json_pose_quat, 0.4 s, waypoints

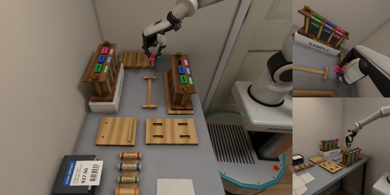R 658 -89 149, 3 0 -100, 97 -24 3, 8, tips 21 46 176, 22 88 178, 9 63 89, -15 61 79, -31 59 72. Base. Camera 609 644 620, 9 -67 -73, -99 -10 -3
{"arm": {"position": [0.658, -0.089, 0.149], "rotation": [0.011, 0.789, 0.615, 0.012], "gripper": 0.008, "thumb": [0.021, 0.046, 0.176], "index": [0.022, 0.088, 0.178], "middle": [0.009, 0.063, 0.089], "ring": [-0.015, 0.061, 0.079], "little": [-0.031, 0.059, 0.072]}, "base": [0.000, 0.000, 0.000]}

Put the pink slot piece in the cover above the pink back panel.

{"arm": {"position": [0.568, -0.068, 0.176], "rotation": [-0.005, 0.717, 0.697, 0.008], "gripper": 0.000, "thumb": [0.021, 0.059, 0.173], "index": [0.024, 0.075, 0.173], "middle": [0.009, 0.064, 0.089], "ring": [-0.015, 0.062, 0.079], "little": [-0.030, 0.059, 0.073]}}
